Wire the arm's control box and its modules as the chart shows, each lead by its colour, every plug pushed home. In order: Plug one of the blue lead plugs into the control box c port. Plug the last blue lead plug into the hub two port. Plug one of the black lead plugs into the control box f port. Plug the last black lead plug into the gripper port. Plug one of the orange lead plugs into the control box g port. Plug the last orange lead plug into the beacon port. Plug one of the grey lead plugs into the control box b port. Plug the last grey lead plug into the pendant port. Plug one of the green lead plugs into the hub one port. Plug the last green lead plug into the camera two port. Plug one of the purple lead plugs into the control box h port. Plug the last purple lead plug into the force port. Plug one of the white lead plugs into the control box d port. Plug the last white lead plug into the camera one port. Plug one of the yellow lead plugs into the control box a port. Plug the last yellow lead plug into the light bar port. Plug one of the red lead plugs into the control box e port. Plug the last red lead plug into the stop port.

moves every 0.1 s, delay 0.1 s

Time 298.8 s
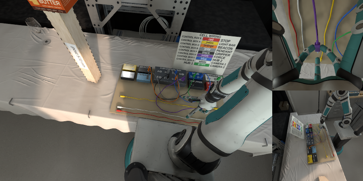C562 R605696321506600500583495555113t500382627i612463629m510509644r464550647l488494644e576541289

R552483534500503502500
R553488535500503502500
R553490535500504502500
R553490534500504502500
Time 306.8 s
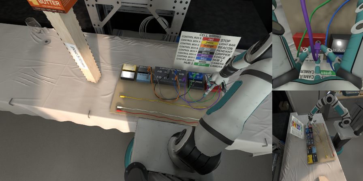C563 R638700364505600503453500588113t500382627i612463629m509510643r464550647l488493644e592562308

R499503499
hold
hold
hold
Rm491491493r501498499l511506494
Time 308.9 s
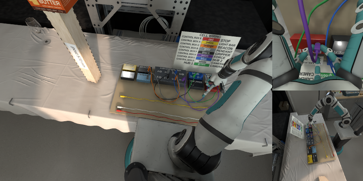C562 R638703365505600503453499589111t500382627i612463629m510508642r465548647l489493643e593565310

R499503498
R499502498
R499501498
hold
R499502498
hold
Rm503504499l496499499
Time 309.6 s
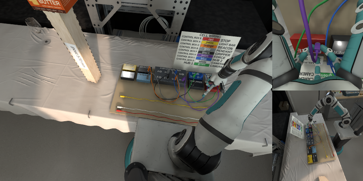C563 R638703364505600503453500589111t500382627i612463629m510508642r465548647l489493643e592564309

Rm503506500l494499500
Rm503506500l493500500
Rm503506499l493500499
Rm504505499l493498499
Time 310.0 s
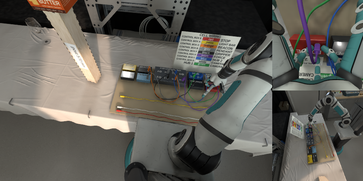C563 R638704364505600503453500588114t500382627i612463629m512514641r465548646l483492643e593565309

Rm505506500l495497500
Rm503504501r501500501l497498501
Rl499499501
Rl500500501
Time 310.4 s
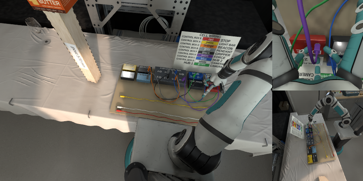C563 R638704364505600503454499589119t500382627i612463629m516519641r465548647l477490643e593565309

Rr501501500
hold
Rr500501499
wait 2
Rr499501500
R500492500r499500500
R500479502
R500462504499500502500m499499502r500499500l501501501
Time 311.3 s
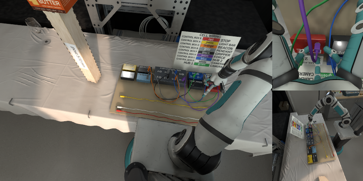C563 R638700364505600503453500588119t500382627i612463629m516519641r465548646l477490643e591563308

R498447505498499504500m496497501l502502502
R490442502497497503500m495496501l502503501
R476446496498494502500m496497501l501502502
R460459490499490501500m498499502
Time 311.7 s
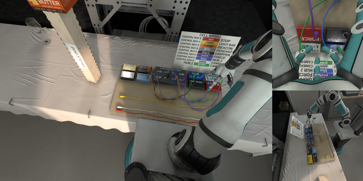C563 R635680366501600500451500587116t500382627i612463629m513516642r465548646l479492645e587555303

R448476487499486501500m500501502
R441491485499484500500m501502503
R439498485499484500500
R438500484499484501500
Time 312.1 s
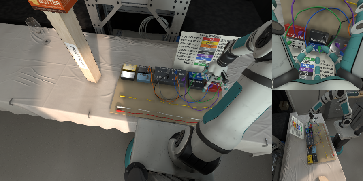C563 R613672361501600500434501575117t500382627i612463629m513518646r465548646l479492646e574543295

R438500484499484501500
R439500485500484501500
R439499485500484501500
R439499484499484500500
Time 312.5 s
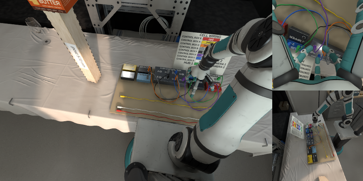C563 R587672355501600499418501558117t500382627i612463629m513518646r465548646l479492646e562537289

R439500484499484500500
R439500485500484501500
R440500485500484501500
R440500485499484501500
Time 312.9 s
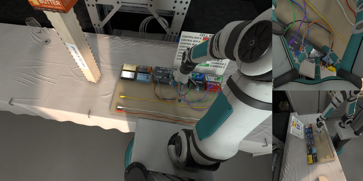C562 R557672348503600499406503534117t500382627i612463629m513518646r465548646l479493646e550533281

R439500485499484501500
R439499485499484501500
R439499485500484501500
R439500485500484501500
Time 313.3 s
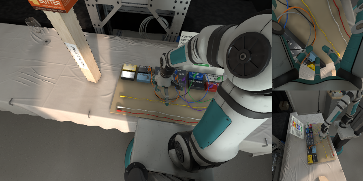C562 R531672342503600499401504510117t500382627i612463629m513518646r465548646l479493646e543532278

R439500485499484501500
R439500485499484501500
R438500485499484501500
R438501486499484501500
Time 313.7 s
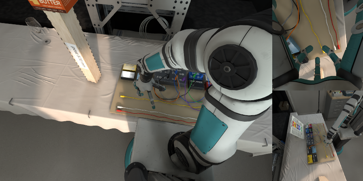C562 R505672335504600499401504486117t500382627i612463629m513518646r465548646l479493646e535533278

R439504486499484501500
R442513487500485501500
R448526488500487501500
R458539490499489501500
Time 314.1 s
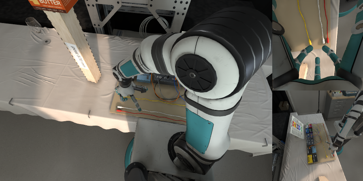C562 R481678330505600500406505465117t500382627i612463629m513518646r465548646l479493646e522537282

R468547493499491501500
R478543496500494502500
R486530498500497502500
R493516499
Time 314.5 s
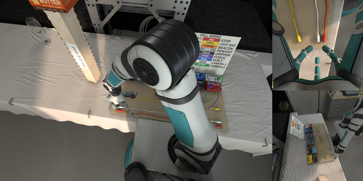C563 R470695327505600499410504456117t500382627i612463629m513518646r465548646l479493646e509547290

R498506499
hold
hold
hold
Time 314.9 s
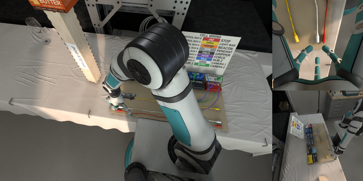C562 R469697327504600499410503456117t500382627i612463629m513518646r465548646l479493646e508548291

hold
hold
R502500500
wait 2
R501499499
hold
R506504500501499502500
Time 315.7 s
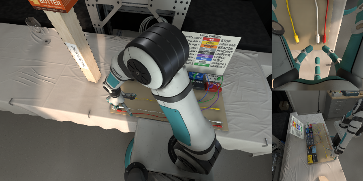C562 R470697327504600499410503456117t500382627i612463629m513518646r465548646l479493646e508548291

R515514501502498505500
R520523501501498507500
R518530501501498507500
R512528501501499505500
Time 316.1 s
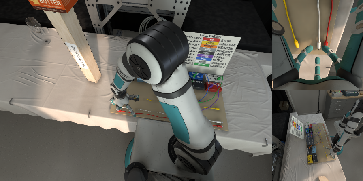C562 R476706328495600501412496453117t500382627i612463629m513518646r465548646l479493646e508551297

R505520500
R502511500
R501504501
R501500504
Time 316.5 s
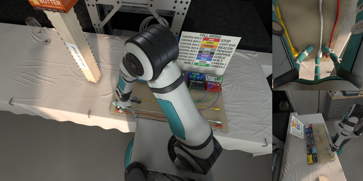C562 R477712328493600501412495453117t500382627i612463629m513518646r465548646l479493646e507555300

R502500508m500501501l500501501
R502500510m501501501
R502500508m500501502
R500500502500504500500l498500501
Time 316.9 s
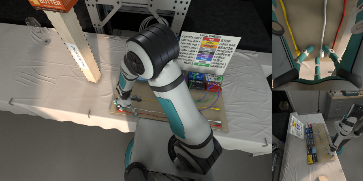C562 R477712332493600501412495453118t500382627i612463629m514518647r465548646l480494646e507555302

R497500495501510500500l498499501
R493500493501511500500m498501500l499499500
R489501495m498504500
R485501499m499505500l500500499
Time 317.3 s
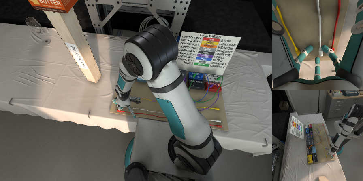C562 R475712330494600502407495464116t500382627i612463629m512517647r465548646l479493647e506555301

R484501502m501507500
R488501501m503506501l499502500
Rm505505502l498502501
R499500499m507503503l496503502
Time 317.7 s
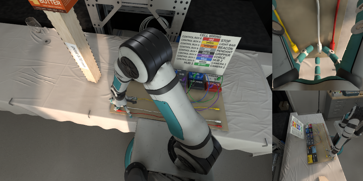C562 R470712331494600502407495464118t500382627i612463629m512520646r465548646l480493646e503557300

hold
hold
R500501496500498500500
R499501493500497500500
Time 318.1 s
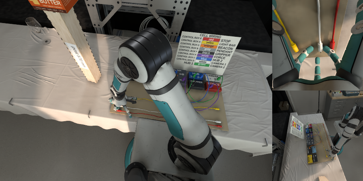C562 R469712331493600502407495463119t500382627i612463629m514520646r465548646l478495647e503557300

R499501494
hold
hold
Rm495495500r506492500l507500500
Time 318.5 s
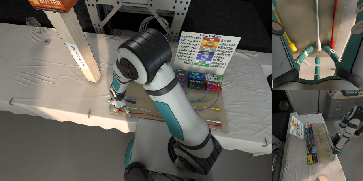C562 R469712330493600502408495461119t500382627i612463629m515520647r465548646l477495647e503556299

Rr507491500l507499500
Rm495496500r507491501
Rm499500501r506492500l501499501
Rm502502502r506492500l497498502
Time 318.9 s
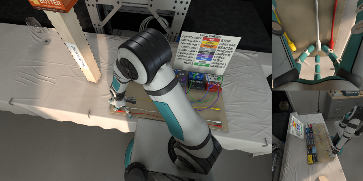C562 R469712330493600502408495461108t500382627i612463629m511515647r472539647l483494647e503556299

Rm504503503l495498503
Rm505504503r503496500l493497503
hold
hold
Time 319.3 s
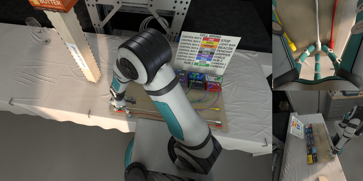C562 R469712330493600502408495461102t500382627i612463629m511515647r477532647l482494648e503556299

Rm493491496l511503495
Rm493490495l512504494
hold
R501500499500499500500m496495497
Rm496496498
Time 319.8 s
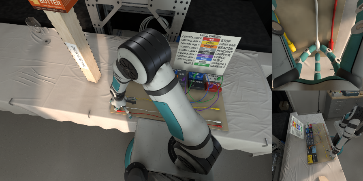C562 R469712330493600502408495461098t500382627i612463629m508510645r477531647l488495645e503556299

hold
hold
hold
Rm497497498
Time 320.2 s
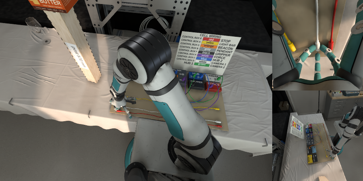C562 R469712330493600502408494461097t500382627i612463629m508510646r477531647l488495645e503556299

hold
hold
R501486499
R497471498
R479460496m496496497
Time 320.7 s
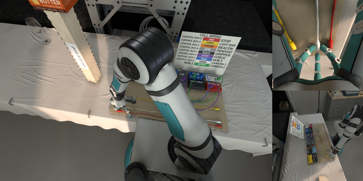C563 R469709329493600502408495461098t500382627i612463629m509511646r477531647l488495645e504555298

R460458497m495495497l507503496
R453462509500500499500m495494496l508503496
R461470524499499498500m494493496
R485483544499498497500
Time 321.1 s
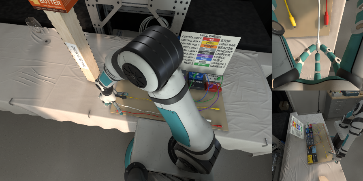C562 R451691334495600502408496460098t500382627i612463629m509510646r477531647l490494645e505550291

R508493559499498496500l507505496
R520498565499498496500
R522499565499497497500
R521503564500497497500
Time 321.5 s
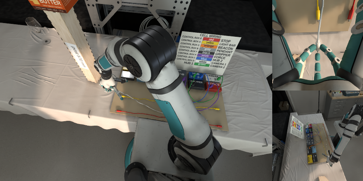C563 R456690356500600500410500457098t500382627i612463629m509510646r477531647l490494645e505555300

R520507563500498497500
R518516561
R516524556501500499500
R512524541
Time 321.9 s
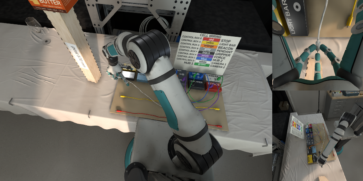C563 R464695383503600498411502455098t500382627i612463629m509510646r477531647l490494645e507568314

R507518526
R503512512
R500509503
R499506499
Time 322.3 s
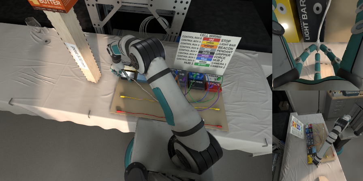C563 R467702393504600499411503455098t500382627i612463629m509510646r477531647l490494645e507580322

R499505499
R500505499
R500506499
R501506498
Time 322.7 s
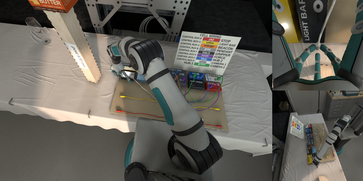C563 R466705394504600500411503455098t500382627i612463629m509510647r477531647l490495645e507581323

R501505498
hold
hold
hold
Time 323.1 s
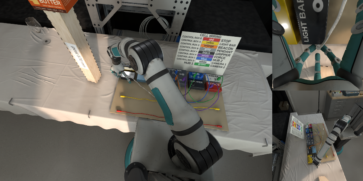C563 R466706393504600500411503455098t500382627i612463629m509510647r477531647l490495645e507583323

hold
Rr501498500
Rr504495501
hold
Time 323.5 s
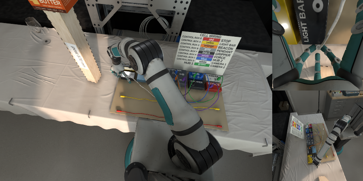C563 R466706393504600500411503455097t500382627i612463629m509510646r478530647l490496645e507583323

Rr504495501
Rr504495501
Rr504495501
Rr504495501
